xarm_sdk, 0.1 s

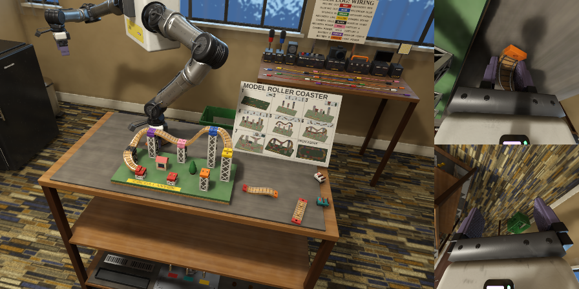R 385 -339 208, 0 0 -100, 0 -100 0, 94. L 210 468 25, 6 -1 -100, -32 -95 -1, 32. Base. Camera 604 1459 782, -48 -66 -58, -83 55 6
right.set_servo_cartesian([385.3, -339.5, 207.5, 180.0, 0.0, 0.0])
right.set_gripper_position(850)
left.set_servo_cartesian([209.9, 468.1, 24.7, -179.2, -3.4, -18.6])
left.set_gripper_position(288)
base.move(0.0, 0.0, 0.0)

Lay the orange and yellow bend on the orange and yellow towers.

left.set_servo_cartesian([209.9, 468.1, 29.7, -179.1, -3.3, -18.7])
left.set_gripper_position(0)
base.move(0.1, 0.0, 0.0)
